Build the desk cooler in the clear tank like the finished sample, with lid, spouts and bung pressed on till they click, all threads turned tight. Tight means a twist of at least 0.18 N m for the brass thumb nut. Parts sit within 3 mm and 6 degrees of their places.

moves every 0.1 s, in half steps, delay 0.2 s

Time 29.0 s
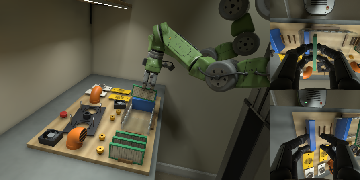C523 R532594494493594466481466408030t518477646i518523647m482523646r482477646e600544472 L527582444490600502480500402005t518510646i518489646m482489646r482510646e579541385

L506512497
L508510497500500500500
L506512497500500498500
L502516500499500496500
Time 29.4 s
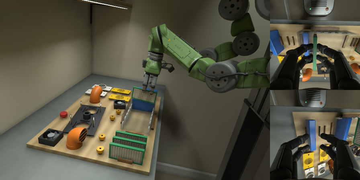C523 R532594494493594466481466408030t518477646i518523647m482523646r482477646e600544472 L527584444492600502479500402005t518510646i518489646m482489646r482510646e579541385

L496520501498500490500
L492524499498500486500
L494524499498500486500
L498522498498500490500
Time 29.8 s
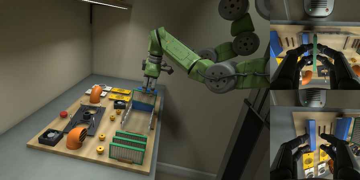C523 R532594494493594466481466408030t518477646i518523647m482523646r482477646e600544472 L527587444495600501479500402005t518510646i518489646m482489646r482510646e578542385

L500520498
L500518498
L502512498
hold
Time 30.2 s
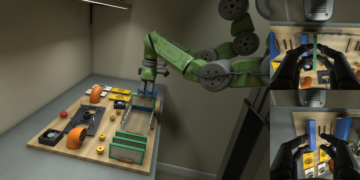C523 R532594494493594466481466408030t518477646i518523647m482523646r482477646e600544472 L526592444502600499479500402005t518510646i518489646m482489646r482510646e575542387

hold
hold
L502512500
L502524500
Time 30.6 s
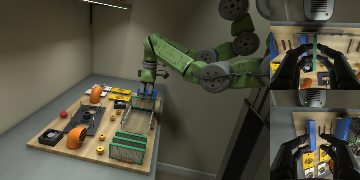C523 R532594494493594466481466408030t518477646i518523647m482523646r482477646e600544472 L526594444502600500479500402005t518510646i518489646m482489646r482510646e576543387

L502530498
L502526498
L502516498
hold
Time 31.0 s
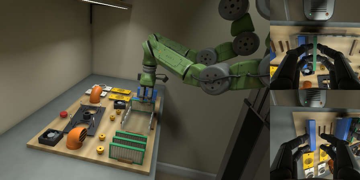C523 R532594494493594466481466408030t518477646i518523647m482523646r482477646e600544472 L526599444502600499479500402005t518510646i518489646m482489646r482510646e576544387

hold
hold
hold
R503516495i500499500r500501500
R505534493t500501500i500499500
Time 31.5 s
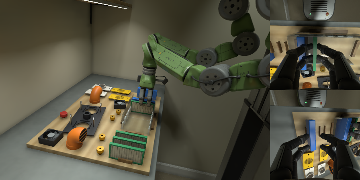C523 R532594494493594466481466408030t518477646i518523647m482523646r482477646e600544472 L526600444502600500479500402005t518510646i518489646m482489646r482510646e576545387

R505542495i500500501
R504538497i500501500
R502524500
hold
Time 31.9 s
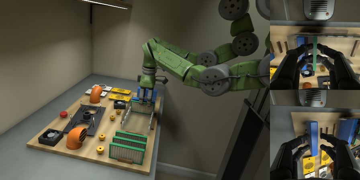C523 R533601494493594466481465408029t518478646i518522647m482523646r482477646e601547472 L526600444502600500479500402005t518510646i518489646m482489646r482510646e576545387

hold
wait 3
R501498496
hold
hold
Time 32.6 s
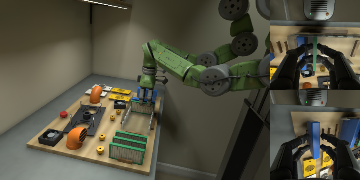C523 R533603494493594466481466408029t518478646i518523647m482523646r482478646e601548472 L526600444502600500479500402005t518510646i518489646m482489646r482510646e576545387

hold
Rt500505500i500495500m500495500r500505500 Lt500495498i500507497m500508497r500492497
Ri500490500m500490500 Lt500499500i500501500m500501500r500499500
Rt500505500i500495500m500496500r500505500 Lt500501500i500499500m500499500r500501500
Rt500501500i500499500r500501500 Lt500502500i500499500m500499500r500501500
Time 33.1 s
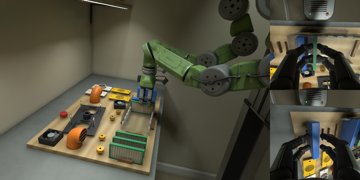C523 R533603494493594466481466408024t518480647i518521647m482520646r482480646e601548472 L526600444502600500479500402006t518511646i518489646m482489646r482511646e576545387

Rt500507497i500491496m500491496r500510496 Lt500502499i500498499m500498499r500502499
Rt500513494i500481492m500481492r500519492 Lt500502500i500498500m500498500r500503500
Rt500518492i500476489m500476489r500524489 Lt500504500i500495500m500495500r500505500
Rt500517493 Lt500504500
Lr500503500
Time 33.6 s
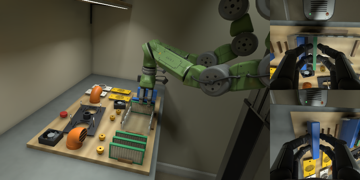C523 R533603494493594466481466408019t518482646i518517646m482517646r482482646e601548472 L526600444502600500479500402012t518514646i518486646m482486646r482514646e576545387

Lt500502500i500498501m500496501
R502498498500500500500 Li500498501
Li500498501
L502492498m500496501
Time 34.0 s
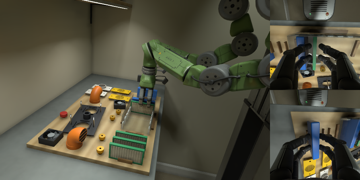C523 R533603494493594467481466408018t518483646i518517646m482516646r482482646e601548472 L526600444502600500479500402019t518517646i518483646m482484646r482517646e576545387

L502480500i500498501
R501484496 L501472494i500499500m500498500
R501460494 L499474484m500501500
R495438483 L495478466i500501499
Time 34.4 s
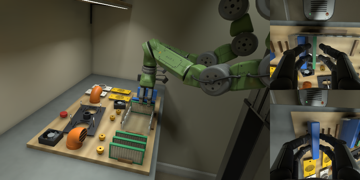C523 R533603494493594467481466408018t518483646i518516646m482516646r482482646e601548472 L526598444502600500479500402021t518518646i518482647m482481647r482518646e576545387

R488428463502500500500 L492482449i500501500
R480430440i500479491m500479491 L489486431
R472442417502500500500 L486490423
R470458403502500500500 L485494419
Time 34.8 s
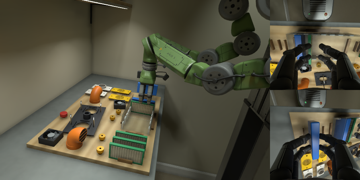C523 R532593490493594467481467408018t518483646i518516645m482516645r482482646e601544471 L525594438502600500479500402021t518518646i518482646m482481647r482518646e577543384

R471470395502500500500 L485496419
R473480393502500500500e490502487 L485498419498500502500e518512473
R475486393502500500500 L485500421e518512475
R476490390502500500500e491504493 L487502419e517510479
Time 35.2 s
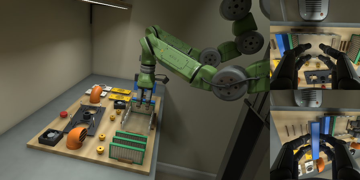C523 R525583471494595470481469407018t518483646i518516645m482516645r482482646e600544468 L521592422502600500479501402020t518518646i518482647m482482647r482518646e581544377

R480494390502500500500e491498491 L485500419e515508481
R482498389502500500500 L485502421
R484500389502500500500 L485506421
R488502388502500500500 L486508423500500502500
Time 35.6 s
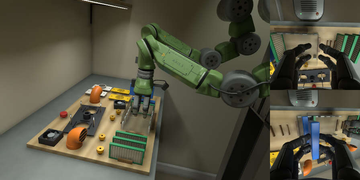C523 R520582449494596472481472406018t518483646i518516645m482516645r482482646e598544465 L518592405501600500479501402020t518518646i518482647m482482647r482518646e585546372

R490504388502500500500 L486508425
R494506398502500500500 L490510437
R496506414502500502500 L493510455
R499504441 L498510474
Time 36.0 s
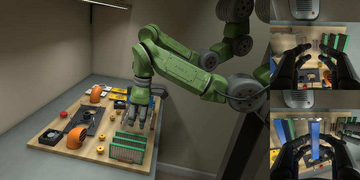C523 R517582425495597475480474405018t518483646i518516645m482516645r482482646e591545460 L514594389501600501479501402020t518518646i518482647m482482647r482518646e587548369

R502502473 L500504490
Re493510497
hold
R501498504
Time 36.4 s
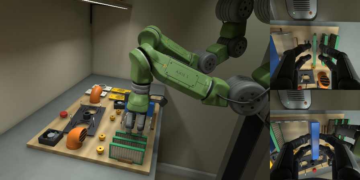C523 R517583412495597476480476405018t518483646i518516645m482516645r482482646e588546455 L513596382501600501479501402020t518518646i518482647m482482647r482518646e587549369

hold
hold
hold
R500498502
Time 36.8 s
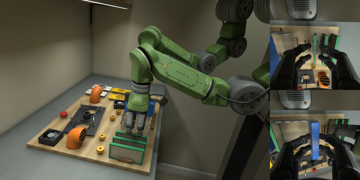C523 R517584412495597476480475405018t518483646i518516645m482516645r482482646e588547455 L513596382501600501479501402020t518518646i518482647m482482647r482518646e587549369

R501498504
hold
hold
hold
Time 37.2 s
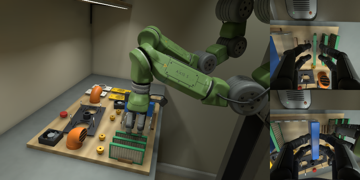C523 R516584412495597476481475405018t518483646i518516645m482516645r482482646e587547455 L513596382501600501479501402020t518518646i518482647m482482647r482518646e587549369

R504502501498500500500
R503504504496502501500m500480492r500524490
R503506504494502501500
R503510506494500501500
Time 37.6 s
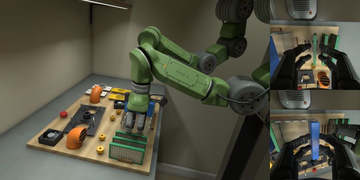C523 R516584413495597475480474405018t518483646i518516645m482516645r482482646e588547455 L513596382501600501479501402020t518518646i518482647m482482647r482518646e587549369

R503524504
R502538502
R502540502
R502534502
